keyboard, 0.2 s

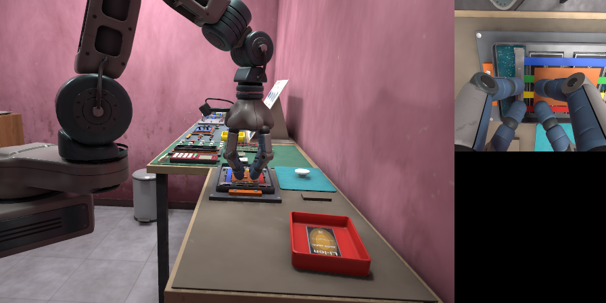R 50 191 681, 1 100 0, 73 0 69, 25, tips 0 -23 159, 20 0 158, 0 21 157, -21 0 158. Base. Camera 240, 1 21 98, 100 -3 0

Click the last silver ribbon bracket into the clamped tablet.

> d21 r19 w14 z7 thumb 0 -2 -1 index 5 0 0 middle 0 5 1 ring -5 0 1
